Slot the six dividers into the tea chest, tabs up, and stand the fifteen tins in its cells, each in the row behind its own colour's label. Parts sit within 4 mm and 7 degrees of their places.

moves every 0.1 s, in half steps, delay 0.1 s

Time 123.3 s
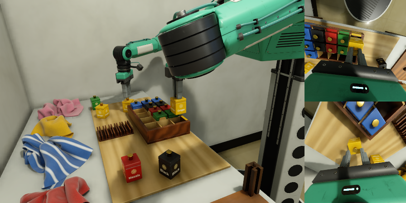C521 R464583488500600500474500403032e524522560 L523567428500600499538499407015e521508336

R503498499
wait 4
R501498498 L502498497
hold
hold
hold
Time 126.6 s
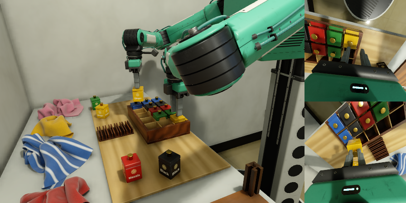C521 R485564459499600500502500400015e515519547 L520581417500600499543500410032e529514325

R567498405500474500500e474516426 L480500390500478500500
R565498406500474500500e474514422 L478500389500478500500
R565498409500476500500e476512418 L478500389500478500500
R563498412498476499500 L479498392500478500500
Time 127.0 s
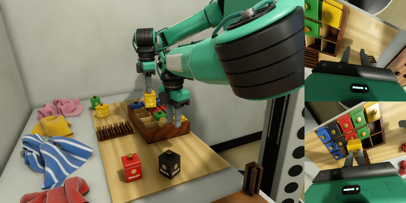C521 R499564439499600500521500402015e509522531 L515581393500600500557500418032e543508307

R557500422498478499500 L480498397500478500500
R547500437500482500500 L479498406500480500500
R535502453500486500500 L484500421500484500500e547476464
R526504467498490499500 L488502438499488502500
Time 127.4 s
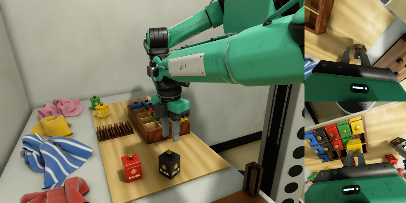C521 R509565424499600500534501406015e507524517 L511581372500600501568500427032e557503295

R516506482 L491506459497490501500
R508506495500498500500 L495508475
R502504501 L499508490500498500500
R502502501 L502506497
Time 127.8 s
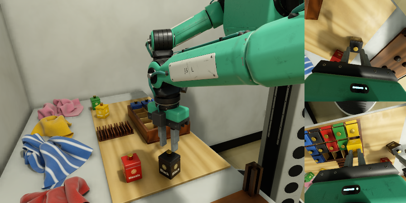C521 R511566422500600500537500407015e507525514 L509583365500600500572500430032e561502293

L502502501
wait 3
L502498501
hold
R501498506 L502498504
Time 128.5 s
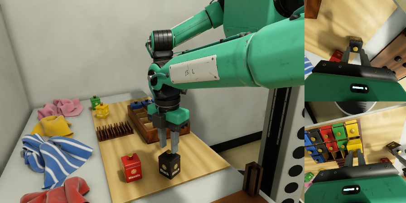C521 R511567422500600500537500407015e507525514 L509584365500600500572500430032e561503293

hold
hold
hold
R501508503 L502508501
R501520503 L501518498
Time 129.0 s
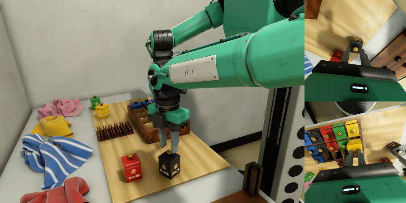C521 R511567422500600500537500407015e507525515 L509584366500600500572500430032e561503293

R501534503 L503522499
R501542503 L502518501
R502546504 L502512504
R503546502499498502500 L501508503500500500468
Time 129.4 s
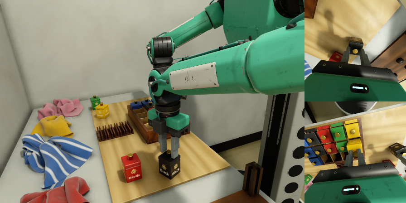C521 R510573422500600500537500407015e509528515 L509588365500600500572500430032e561505293

R503546502
R502542501e506512502
R501530503
R501518503500500500517
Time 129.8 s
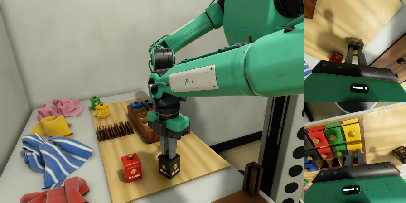C521 R511584422500600500538500407015e511532516 L509589365500600500572500430015e561505294

R502508501
R502504501 L502494501
L502470501
L502440501
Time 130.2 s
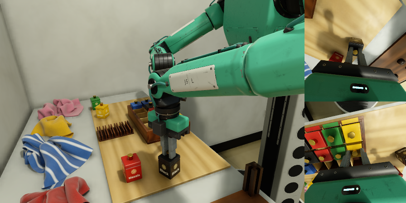C521 R510586422500600500538500407032e512533516 L510588365501600500572500430015e561504293

R502498501 L501414503e500462493
R501494503 L501404506
R501478503 L498414515500502500500
R497464508 L494438527500504500500
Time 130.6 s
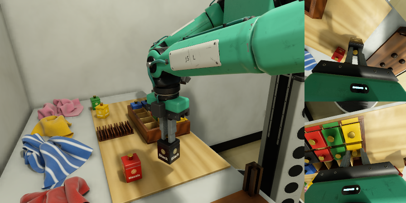C521 R510585422500600500538500407032e511532516 L509571366500600500572500430015e561497292

R480470520 L488466545498506499500
R459486538 L484486559498508499500
R437496557500498500500 L479498574499510502500
R424498570 L475498588499510502500e423508558
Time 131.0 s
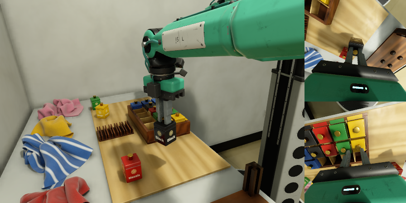C521 R506581426500600500538500407032e510530520 L507565374501600500569499427015e554497296

R418498576500496500500 L473498599500512500500
R417498578 L470496607500514500500
R418498576500496500500 L469498608500516500500
R418498576e504474545 L469498608501516503500
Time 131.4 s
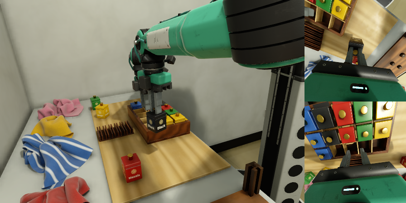C521 R486581443500600500540500408032e511524534 L499565397501600499561499421015e533501315

R417498575499498502500e503474540 L469498608501514503500
R417498575499498502500e503478533 L469498608500514500500e438504598
R417498575500496500500 L469498608500514500500e444502599
R418498576 L469498608501514503500e452502602
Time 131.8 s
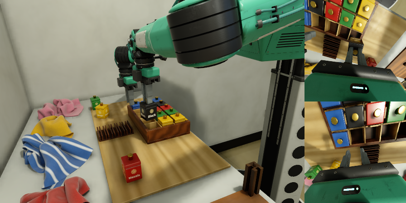C521 R468581459500600500542500409032e512519542 L492565420501600499552499415015e520502335

R418498573502498501500 L470496607501514503500e459502602
R417498575501498503500 L469496604502514501500
R419498574499496502500 L473498594502512501500
R419498574500496500500 L477498580501512503500
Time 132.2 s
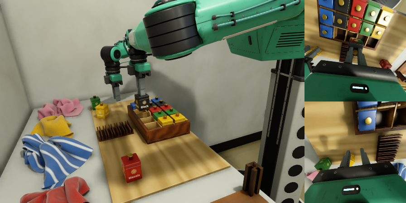C521 R450581475500600500544500410032e512515544 L485565442501600499543499410015e512503357

R419496572 L483500560501510503500
R417496570501498503500 L486504544500506500500
R421498568501496503500 L493506526
R427498565 L497506512502502501500
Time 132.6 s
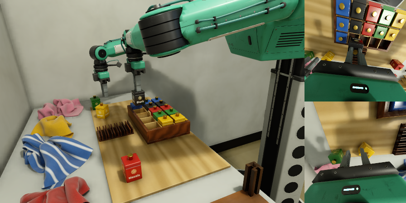C521 R432581490500600499546499411032e510513541 L481566455500600499538499407015e510503368

R437498555502498501500 L501504503
R449500543502498501500 L502502497
R465504530
R477506521 L504500498
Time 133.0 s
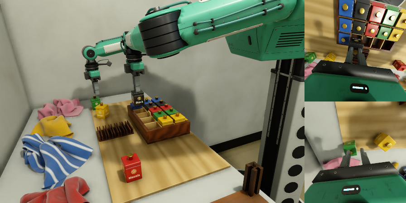C521 R419581502501600499548499412032e506511532 L481567455500600500537500407015e510504368

R489504510
R499502502
hold
R504500498
